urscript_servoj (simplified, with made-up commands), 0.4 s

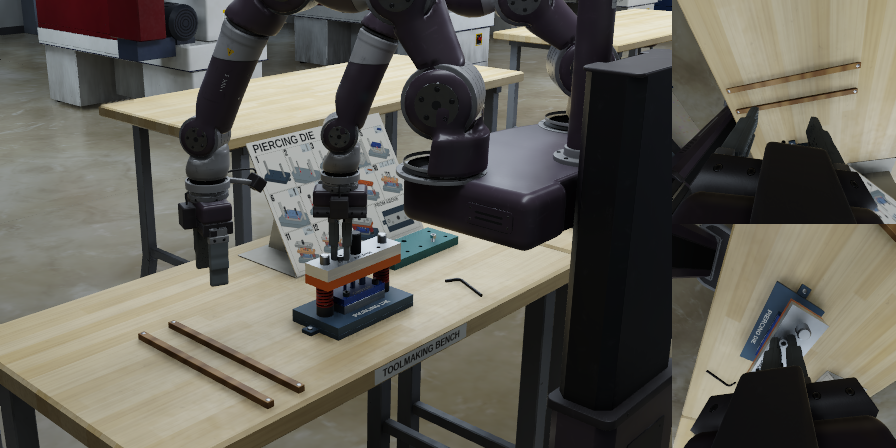R joints -41 44 32 82 0 22 -90, 367 81 142, 0 0 -100, 76 65 0, 11. L joints 27 22 53 80 0 24 40, 389 359 184, 1 0 -100, 93 -37 1, 70. Torso joints 922. Base. Camera -702 1198 736, 66 -68 -33, -72 -69 0
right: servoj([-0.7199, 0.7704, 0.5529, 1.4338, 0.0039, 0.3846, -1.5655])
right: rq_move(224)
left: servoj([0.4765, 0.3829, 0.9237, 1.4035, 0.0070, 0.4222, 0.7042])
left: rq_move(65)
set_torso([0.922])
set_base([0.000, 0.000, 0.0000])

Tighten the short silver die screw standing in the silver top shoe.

right: servoj([-0.7255, 0.7559, 0.5656, 1.4501, 0.0066, 0.3694, -0.5893])
right: rq_move(254)
left: servoj([0.4760, 0.3829, 0.9237, 1.4035, 0.0066, 0.4222, 0.7050])
set_base([0.000, 0.000, 0.0002])
